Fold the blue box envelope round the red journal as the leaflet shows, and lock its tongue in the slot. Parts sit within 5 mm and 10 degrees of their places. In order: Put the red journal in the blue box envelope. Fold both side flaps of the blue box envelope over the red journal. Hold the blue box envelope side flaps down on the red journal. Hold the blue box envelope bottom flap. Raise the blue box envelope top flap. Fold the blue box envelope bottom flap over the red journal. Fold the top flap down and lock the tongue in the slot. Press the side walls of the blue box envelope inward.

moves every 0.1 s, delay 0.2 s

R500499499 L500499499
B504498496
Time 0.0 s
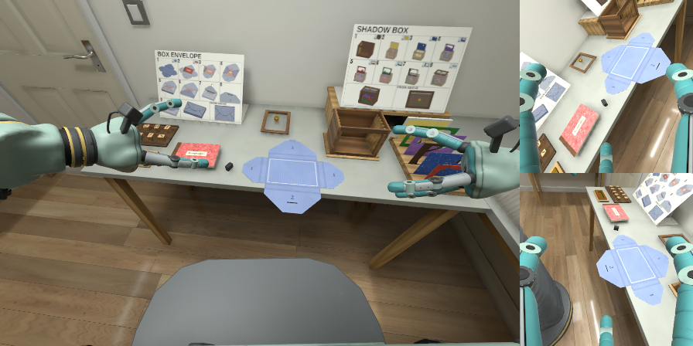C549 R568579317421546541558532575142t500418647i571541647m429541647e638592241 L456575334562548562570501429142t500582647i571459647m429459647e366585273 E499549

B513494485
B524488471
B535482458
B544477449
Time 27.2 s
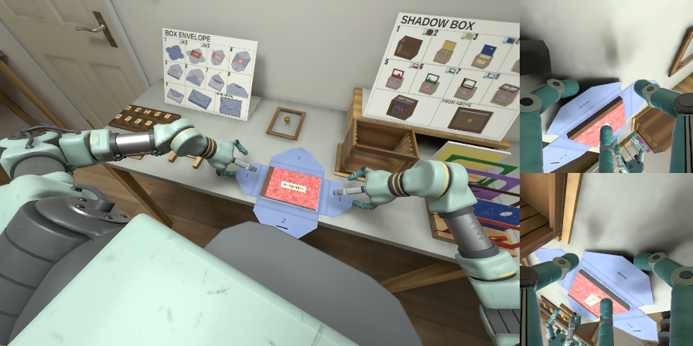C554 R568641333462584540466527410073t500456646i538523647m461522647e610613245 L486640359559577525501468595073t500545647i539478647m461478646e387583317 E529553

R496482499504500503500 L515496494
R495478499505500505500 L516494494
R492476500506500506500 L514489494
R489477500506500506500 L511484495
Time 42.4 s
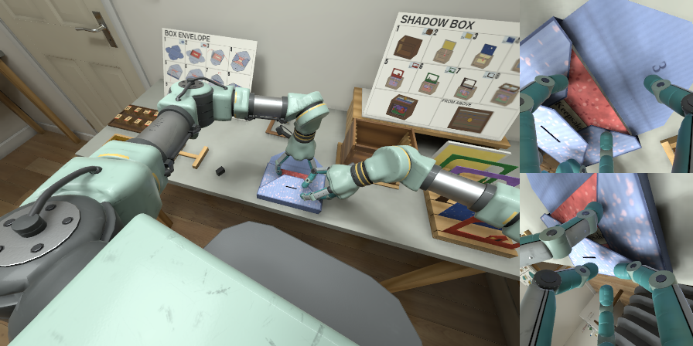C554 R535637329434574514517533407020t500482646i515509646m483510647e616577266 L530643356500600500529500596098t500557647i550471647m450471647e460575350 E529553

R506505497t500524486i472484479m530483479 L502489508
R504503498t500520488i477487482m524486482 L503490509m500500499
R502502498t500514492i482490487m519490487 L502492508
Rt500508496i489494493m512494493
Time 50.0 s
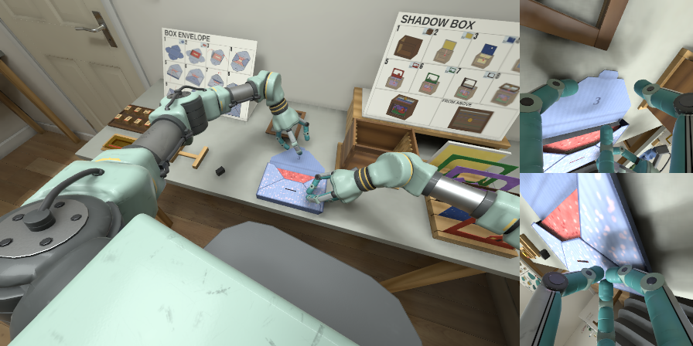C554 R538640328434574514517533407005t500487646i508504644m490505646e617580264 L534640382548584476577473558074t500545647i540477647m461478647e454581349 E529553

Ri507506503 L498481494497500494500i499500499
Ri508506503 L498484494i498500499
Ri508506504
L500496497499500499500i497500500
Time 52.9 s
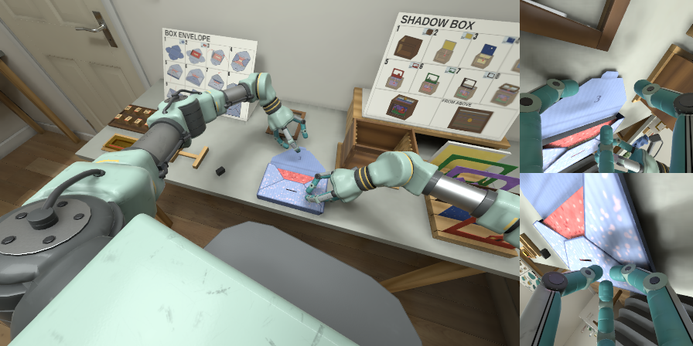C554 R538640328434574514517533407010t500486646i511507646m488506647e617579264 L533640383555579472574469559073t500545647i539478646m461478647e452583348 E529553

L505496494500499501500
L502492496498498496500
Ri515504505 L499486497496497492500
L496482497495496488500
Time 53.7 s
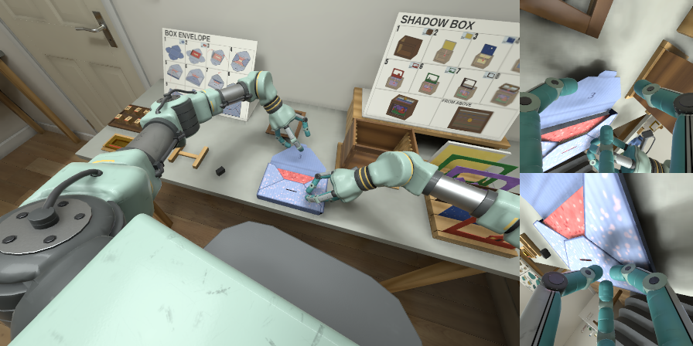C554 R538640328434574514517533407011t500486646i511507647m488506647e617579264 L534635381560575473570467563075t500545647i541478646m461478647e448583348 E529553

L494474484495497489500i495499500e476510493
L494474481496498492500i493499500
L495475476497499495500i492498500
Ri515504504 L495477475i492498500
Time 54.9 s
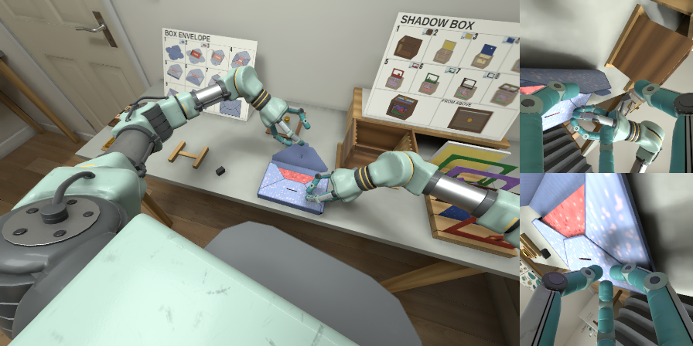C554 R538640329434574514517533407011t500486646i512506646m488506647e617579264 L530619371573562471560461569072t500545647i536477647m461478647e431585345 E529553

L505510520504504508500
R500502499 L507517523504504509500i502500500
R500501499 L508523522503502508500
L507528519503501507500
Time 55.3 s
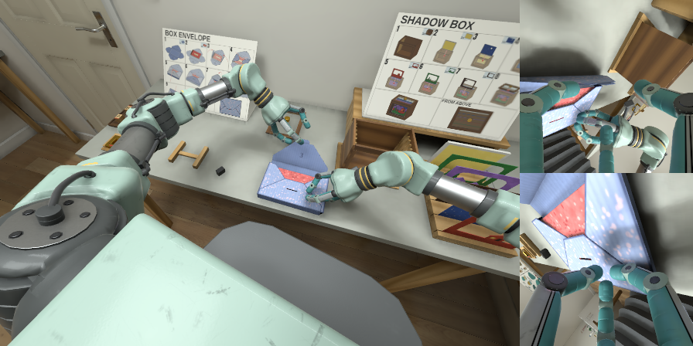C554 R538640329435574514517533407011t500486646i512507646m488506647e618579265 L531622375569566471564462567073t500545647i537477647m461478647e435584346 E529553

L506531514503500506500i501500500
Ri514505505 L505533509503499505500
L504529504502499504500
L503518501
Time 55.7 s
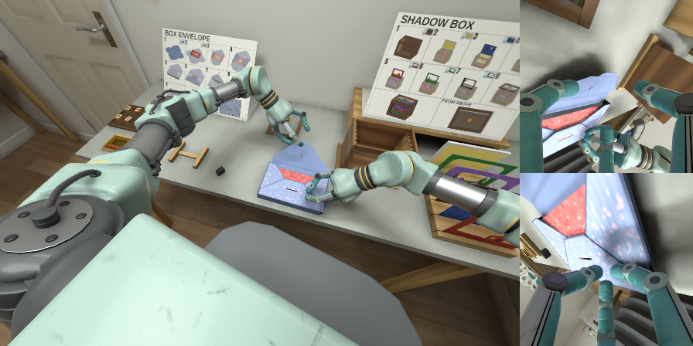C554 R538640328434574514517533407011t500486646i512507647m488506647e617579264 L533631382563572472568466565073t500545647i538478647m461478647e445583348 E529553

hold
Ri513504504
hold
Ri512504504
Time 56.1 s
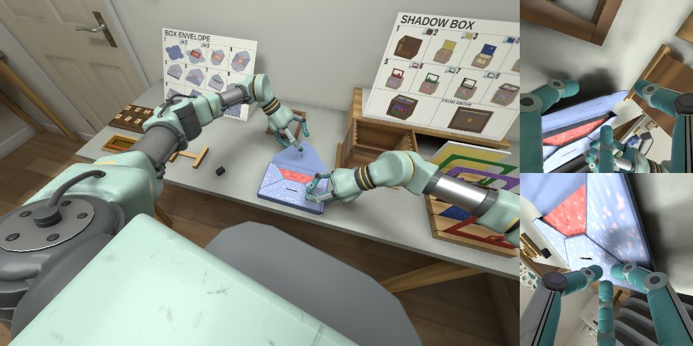C554 R538639328434574514517533407012t500486646i513507647m488506647e617579264 L534638383561574473569467565073t500545647i538478647m461478647e449585347 E529553

L500498497500499500500
R501501499 L502493491500496499500
R501500499 L503487483499494497500
Ri512504504 L501478478
R500499499i511504504 L497472477
L493470475500503499500
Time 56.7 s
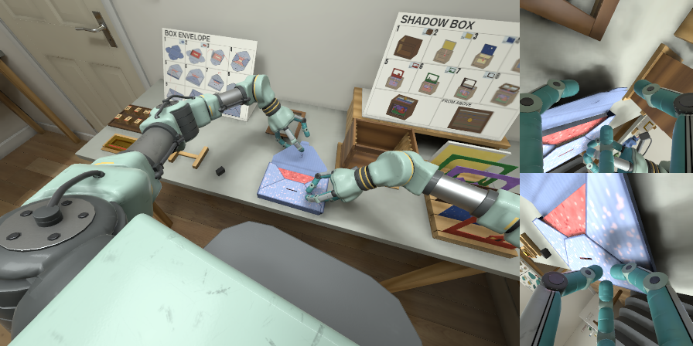C554 R538639328434574514517533407011t500486646i513507647m488506647e617579264 L534636381563574475566466567073t500545647i538478647m461478647e446586347 E529553

R501500499 L491472473500509499500
L489476470500514500500
Ri509503503 L487481468500517500500
Ri509503502 L486486465500519501500
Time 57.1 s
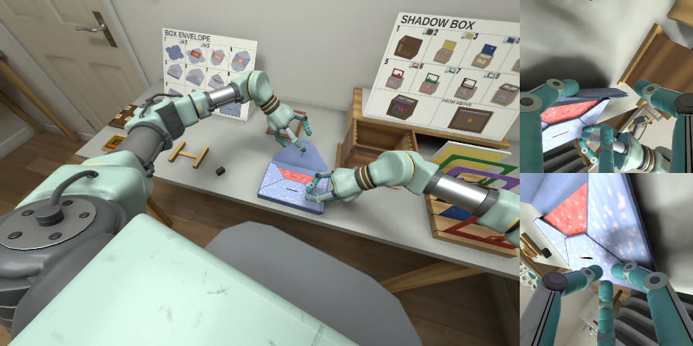C554 R538639328434574514517533407012t500486646i514507648m488506647e618579264 L533628373564572474566465566074t500545647i539478647m461478647e438584346 E529553

Ri508503502 L484490464500519501500
L485495464500518502500
L485499463501516502500i499499500
Ri507502502 L486505463501512502500
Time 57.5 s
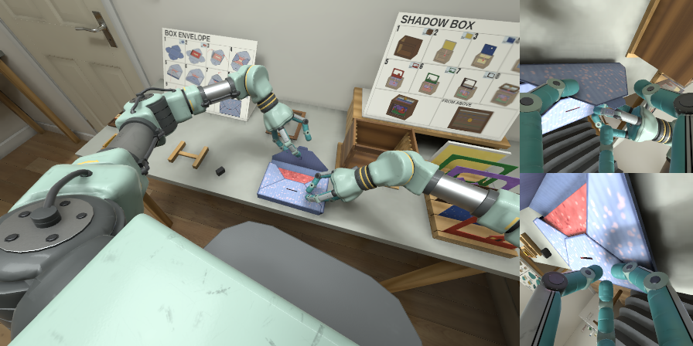C554 R538639328434574514517533407012t500486646i514507647m488506647e617579264 L528623363558573463578465552074t500545647i539478647m461478647e435581347 E529553

L487507465501508501500
Ri506502502 L491507474500504501500i499498500
hold
hold
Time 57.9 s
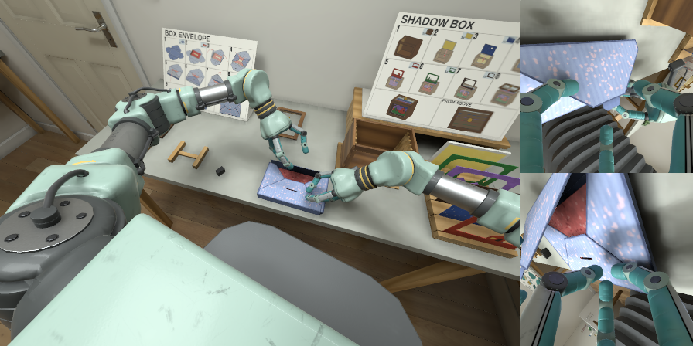C554 R538639328434574514517533407012t500486646i514507647m488506647e617579264 L523624351550574455585466539074t500545647i539478647m461478647e431581346 E529553

Ri505502502 L500500497
hold
Ri505502502 Li501500500
Ri504502502
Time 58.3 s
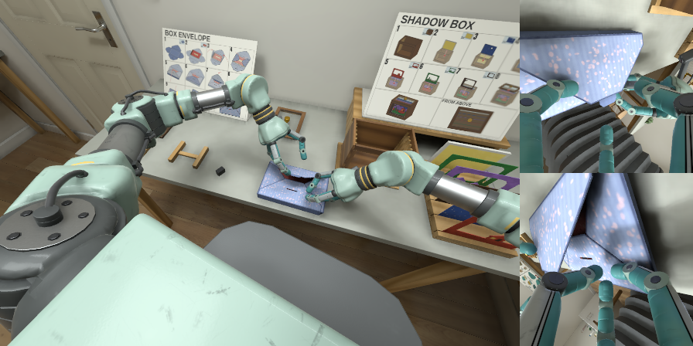C554 R538639328434574514517533407012t500486646i513507647m488506647e618579264 L522625348549574455586466538073t500545647i538477647m461478647e429581345 E529553

hold
L499499504500499500500
Ri504502502 L497501515499496499500
Ri503502502 L494504521498494498500
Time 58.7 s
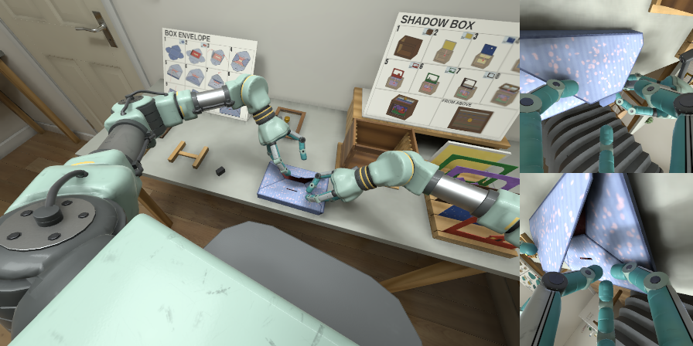C554 R538639328434574514517533407012t500486646i513507647m488506647e618579264 L522625348549574455586467538074t500545647i539477647m461478647e429581345 E529553

L491509521498493498500
L490510512499494498500
L491508499
L493505492
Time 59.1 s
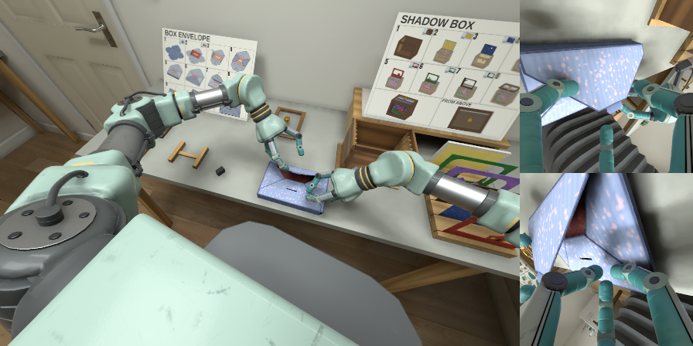C554 R538639328434574514517533407011t500486646i512507647m488506647e617579264 L521627353552573456584466543074t500545647i539478647m461478647e428582345 E529553

Ri503502501 L496502491
hold
hold
hold
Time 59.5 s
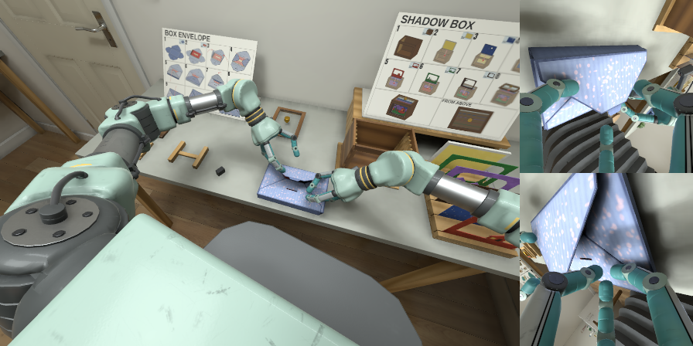C554 R538639328435574514517533407011t500486646i512507647m488506647e618579264 L518629353555572457582465546073t500545647i539478647m461478647e425583343 E529553

L502496514499503500500t500496500i497501500m504502500
Ri503501501 L504494528499504500500t500495500i496502500
L505494537500499500500t500495500i496502500m505503500
L504497536500492500500t500495500i496502500m505503500
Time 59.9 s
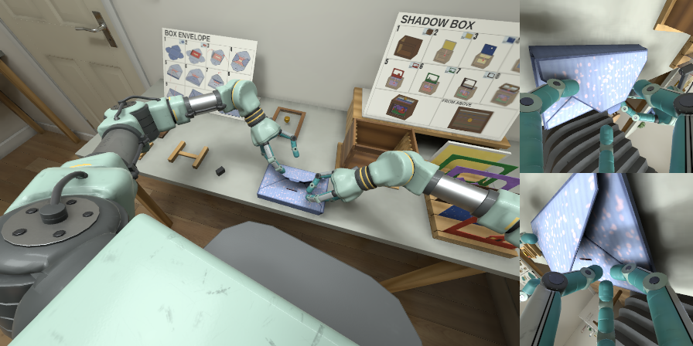C554 R538639328435574514517533407011t500486646i512507647m488506647e618579264 L518629353554572457582465545072t500544647i538478647m462478647e425583343 E529553

L503497531501485500500t500499500i499500500m501501500
L502496526501480500500t500492498i490505498m509505497
L503491521502479503500t500485496i481511494m518511494
L505485517503479506500t500481494i478513491m522513491
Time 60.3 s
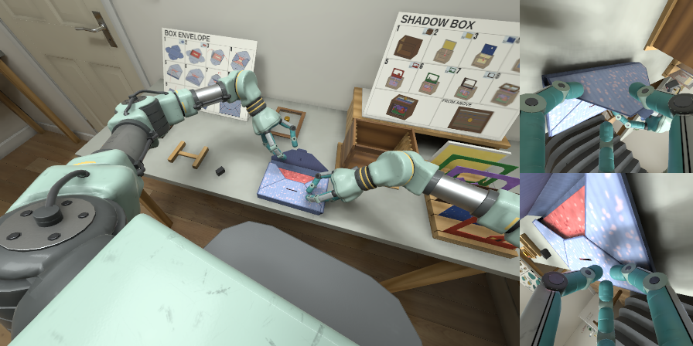C554 R538640328434574514517533407011t500486646i512507647m488506647e617579264 L519628365556572459580465550061t500538647i534481647m467481647e430582345 E529553

L507477513504482510500t500504502i505497502m495497502
L509472510505483514500
L511469505506484516500
L513468501506485518500
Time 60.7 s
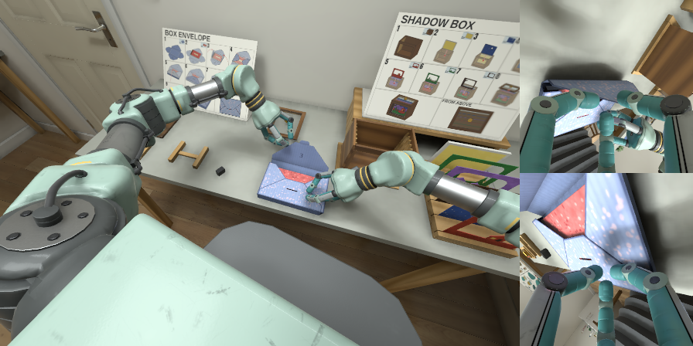C554 R538639328435574514517533407011t500486646i512507647m488506647e618579264 L521625372560576475568468566025t500524643i517490641m483491641e428580345 E529553

L515471497504485519500
L517475495502485520500
L518483492500484522500
Ri502502501 L520490490498483524500
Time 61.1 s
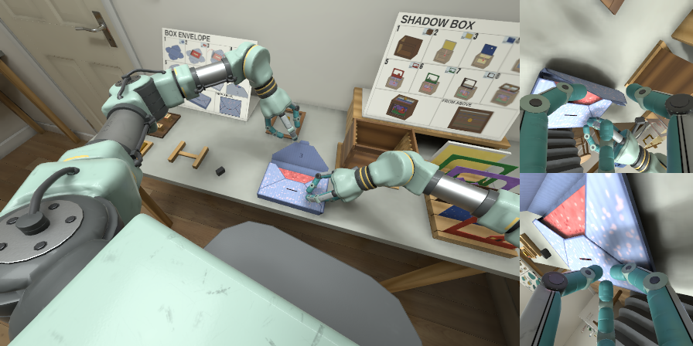C554 R538639328435574514517533407011t500486646i512507647m488506647e618579264 L524616374548587489562476575054t500535647i530483647m470483646e433570349 E529553

L520496488496483526500
L520500487494482527500
L520501487494482527500
Ri502501501 L519502488494483526500
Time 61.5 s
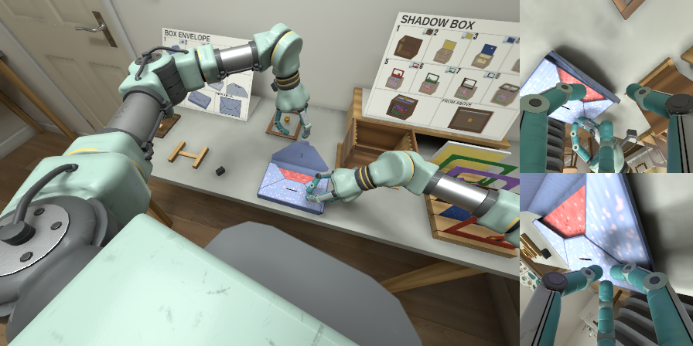C554 R538639328435574514517533407011t500486646i512507647m488506647e617579264 L530613372526596493551492586054t500535647i530482647m470483646e448561352 E529553

L514500491496488519500
hold
hold
hold
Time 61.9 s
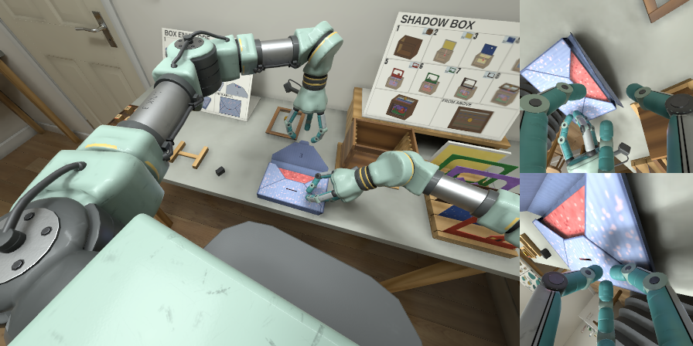C554 R538640328434574514517533407011t500486646i512507647m488506647e617579264 L535614368499599489534511594054t500535647i530482647m469483646e468554351 E529553

hold
hold
hold
L500506498t500495499i497502500m503502500
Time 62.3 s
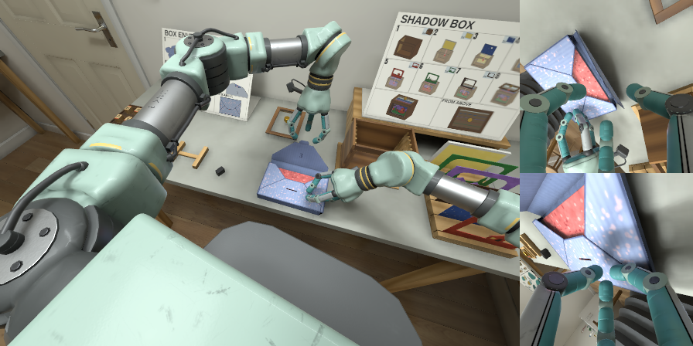C554 R538639328435574514517533407011t500486646i512507647m488506647e617579264 L535614368496599488531512594054t500535647i530482647m469483646e471553350 E529553

L499512498501500500500t500494499i496503500m504502500
Ri502502501 L499516498t500494500i496503500m504502500
L499515498t500496500i496502500m504502500
R499499499 L499513498t500496500i496502500m504502500
L499511498t500495500i496502500m504502500
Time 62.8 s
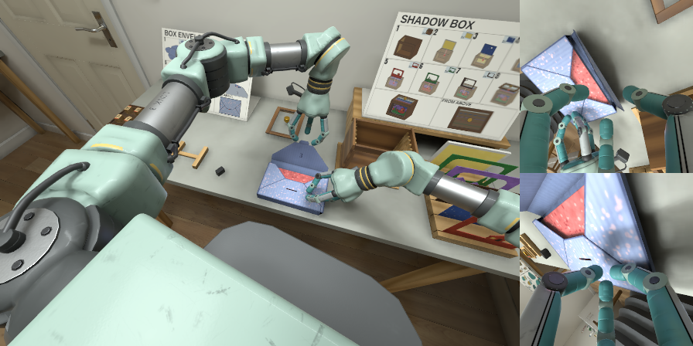C554 R538639328434574514517533407011t500486646i512507647m488506647e617579264 L535617368496599489531512594045t500530646i527485647m473484646e471555351 E529553

Lt500495500i496502500m504502500
L499503498t500495500i496502500m504502500
Lt500495500i496502500m504502500
Lt500495500i496502500m504503500
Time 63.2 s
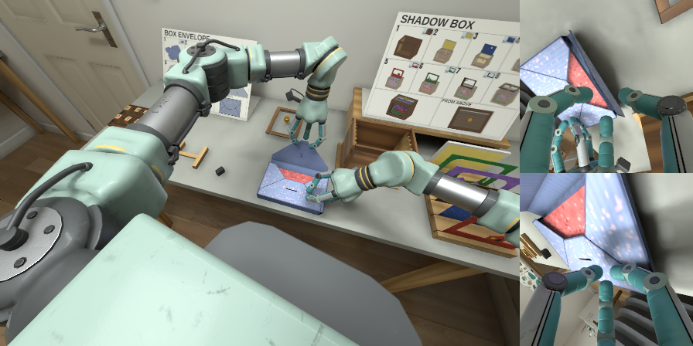C554 R538639328434574514517533407011t500486646i512507647m488506647e617579264 L535621367496599489531512594035t500524646i523487647m477487646e471558350 E529553

Lt500495500i496503500m504503500
Lt500495500i496503500m504503500
Lt500495500i496503500m504502500
Ri502501501 Lt500495500i495502500m504502500
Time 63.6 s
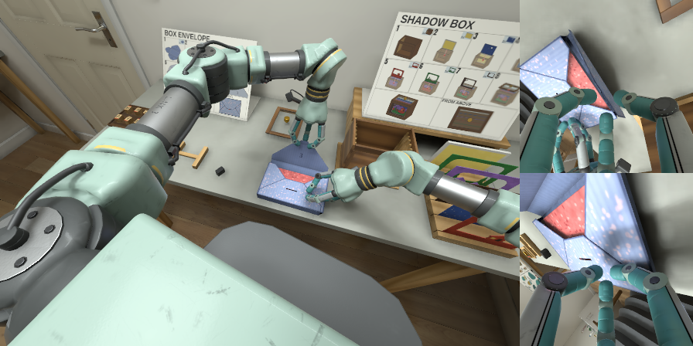C554 R538639328435574514517533407011t500486646i512507647m488506647e617579264 L535621367496599489531512594024t500518646i518489647m482490647e471558350 E529553

L498499499t500495500i495502500m504502500
Lt500495500i495502500m504502500
Lt500495500i495503500m504503500
Lt500495500i495503500m505503500
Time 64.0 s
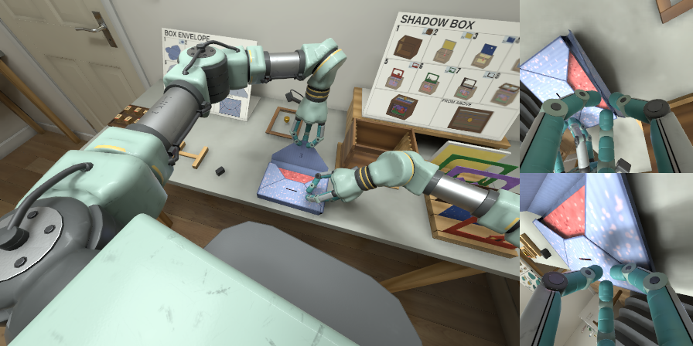C554 R538639328434574514517533407011t500486646i512507647m488506647e617579264 L535621367496599489531512594012t500512647i513492647m486492647e470558351 E529553

Lt500500499i499501500m505503500
Lt500501499m505503499
Lm506504499
Lt500495498i494504497m505503497
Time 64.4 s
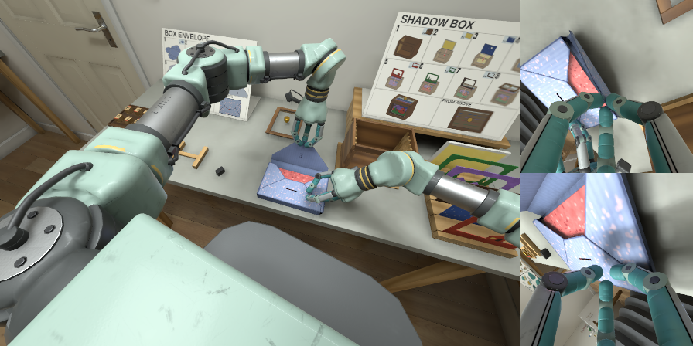C554 R538639328434574514517533407011t500486646i512507647m488506647e617579264 L535621367496599489531512594004t500509647i509494648m490494648e470558351 E529553

Ri501501501 Lt500488495i487508492m511507492
Lt500483491i480512487m517511486
Lt500483490i481512486m518512485
Lt500484491m518512487
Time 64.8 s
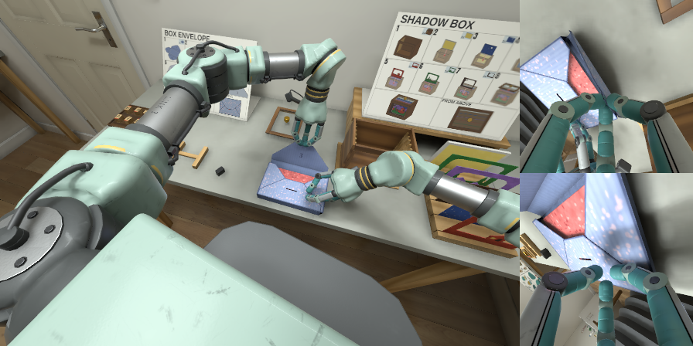C554 R538639328434574514517533407011t500486646i512507647m488506647e617579264 L535621367496599489531512594000t500509647i507495646m494496646e470558351 E529553

Lm518511487
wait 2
Ri502501500 L501501503507500497500
L502504506514500495500
L502507508519500494500
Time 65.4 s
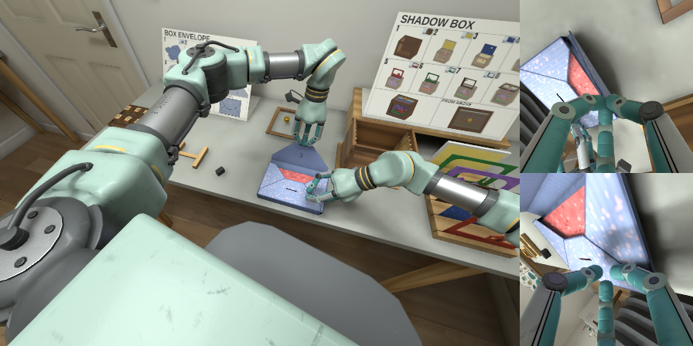C554 R538639328434574514517533407011t500486646i512507647m488506647e617579264 L535621367496599489531512594000t500507646i506496646m495496646e470558351 E529553

L502508509521500493500
L502509509521500493500
L503510508520500493500
L503512508520500493500
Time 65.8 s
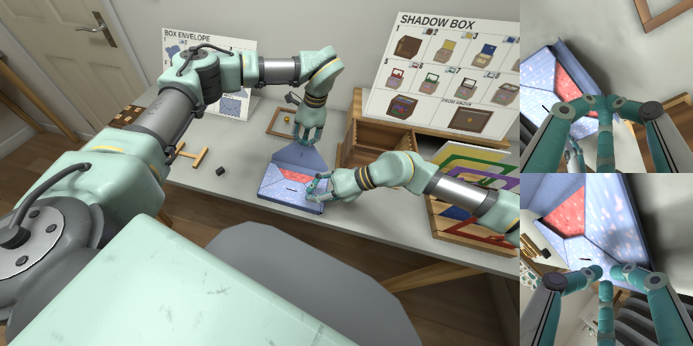C554 R538639328434574514517533407011t500486646i512507646m488506647e617579264 L536623370501600506531494595000t500507646i506496646m495496646e466560351 E529553

L503512507520500493500
Ri501502501 L502513506520500493500
L502513505519500494500
L502514505519500494500e497510499
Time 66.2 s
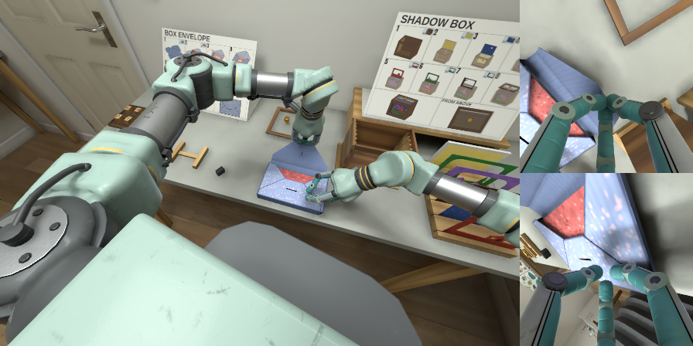C554 R538640328434574514517533407011t500486646i512507646m488506647e617579264 L537627374509595529530470591000t500508647i506496646m495496646e462564351 E529553

L502515505518500494500e501507499
Ri501501501 L502515504518500494500m517511487e502500500
L502514502517501494500t500483490e511483501
L501510501513501496500e513478501
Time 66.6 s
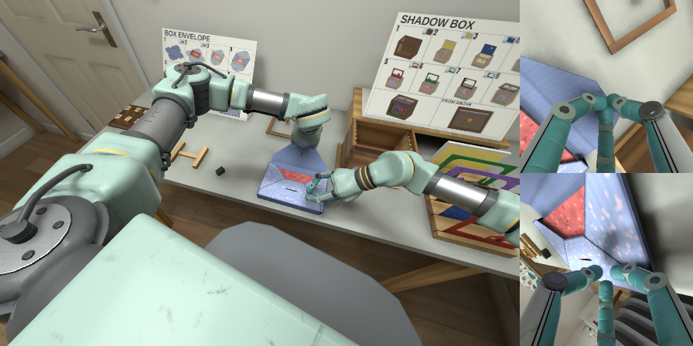C554 R538640328434574514517533407011t500486646i512507646m488506647e617579264 L538632377515586548527450582000t500508647i506496645m495496645e460567351 E529553

Le512483500
Ri502501501
hold
hold
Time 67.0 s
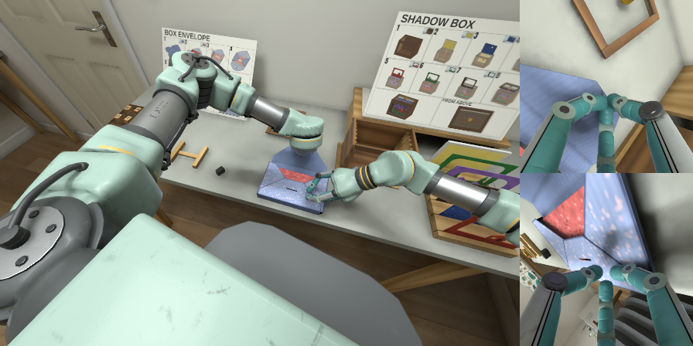C554 R538639328434574514517533407011t500486646i511507647m488506647e617579264 L539635378520577561525436573000t500509647i506497645m495497645e463562352 E529553

hold
hold
hold
L499498499492499502500t500485491i484509489m515509489
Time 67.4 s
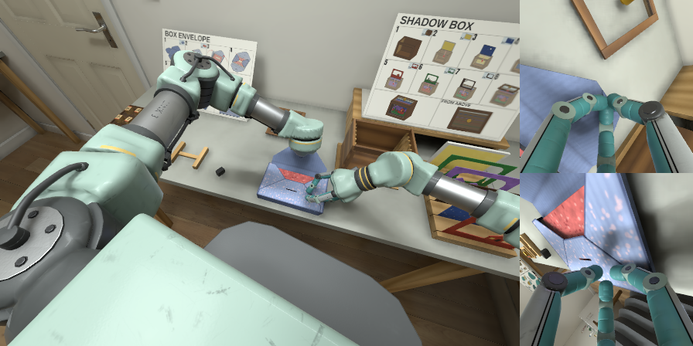C554 R538640328434574514517533407011t500486646i511507647m488506647e617579264 L539636378520577561525436573000t500509647i506497645m495497645e463562352 E529553

L498498499484499505500t500497495i496502495m503502495
Ri502501501 L499497501475499508500t500514499i513492501m486492501
L500497502470500510500t500519500i521487502m479487502
L502497503467500510500t500521501i520488503m480488503
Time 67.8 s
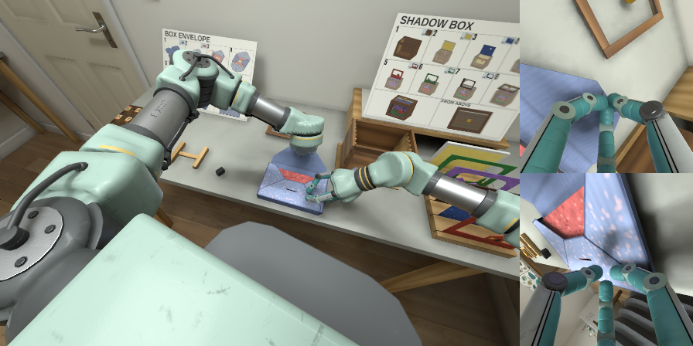C554 R538640328434574514517533407011t500486646i511507647m488506647e617579264 L538636378518581556525442577000t500510647i506497645m495497644e463561352 E529553

Ri503500501 L502499502466500510500t500512500
L501504497466500510500t500504500
L499507489467501509500
L496503480472501507500
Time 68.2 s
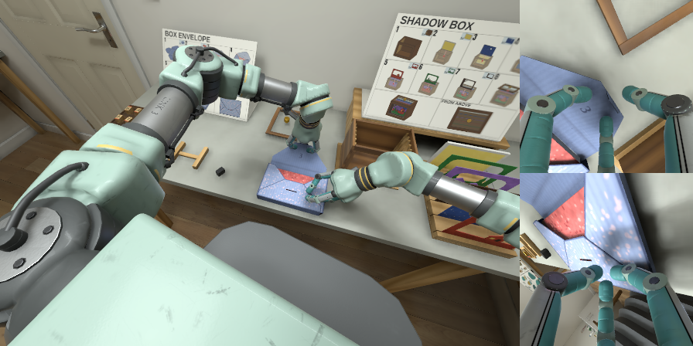C554 R538640328434574514517533407011t500486646i511507647m488506647e617579264 L538637379506597525530474592044t500531647i525485647m475485646e468559351 E529553

L494495475478501506500
L492485472
L491477472494500502500
L490472472
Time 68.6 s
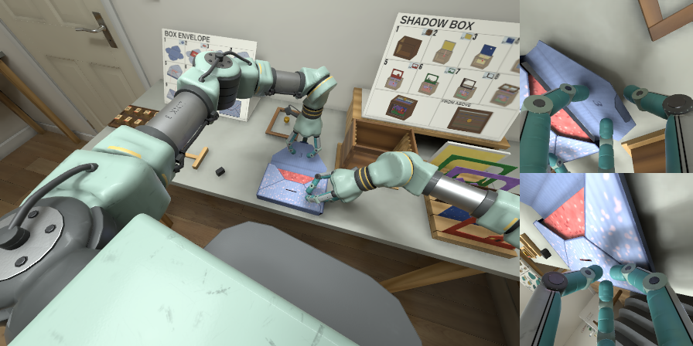C554 R538640328434574514517533407011t500486646i512507647m488506647e617579264 L537638373497600492531508595047t500531647i527484647m473484647e476561349 E529553

L490471472
L489473471
L489477469
L488482466
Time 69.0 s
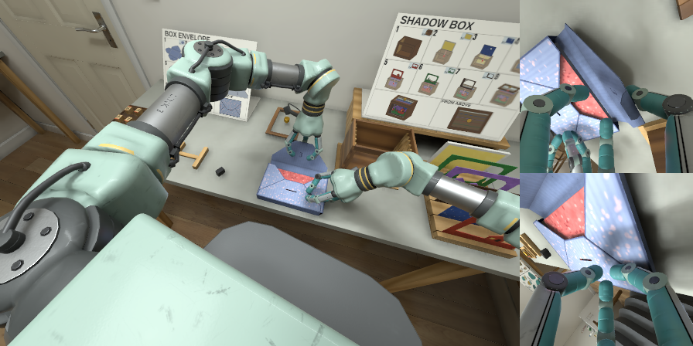C554 R538640328434574514517533407011t500486646i512507647m488506647e617579264 L534631365496599487531513594047t500532647i527484647m473484647e471555350 E529553

L488488464
L488495463
L488502463
L488507463
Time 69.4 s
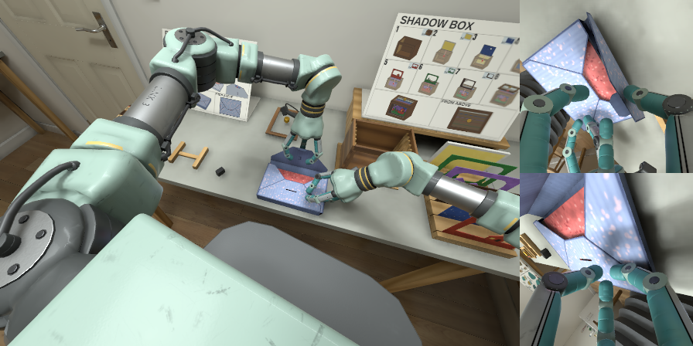C554 R538640328434574514517533407011t500486646i512507647m488506647e617579264 L531625355496599488531513594047t500532647i527484647m473484647e465551351 E529553

L488510465
L491507474
L495504485
hold
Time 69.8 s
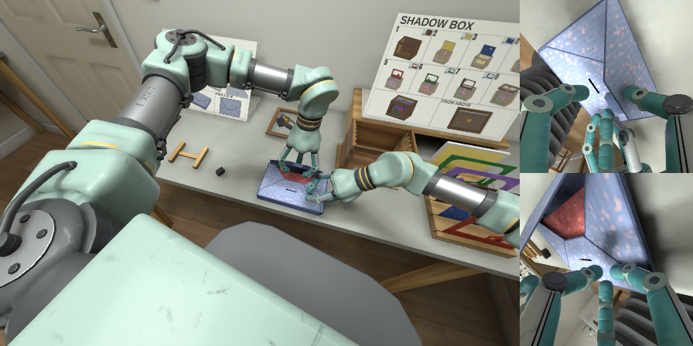C554 R538640328434574514517533407011t500486646i512507647m488506647e617579264 L527627343496599487531513594047t500532647i527484647m473484647e460553352 E529553

hold
Ri502501500
hold
L499504496t500499500
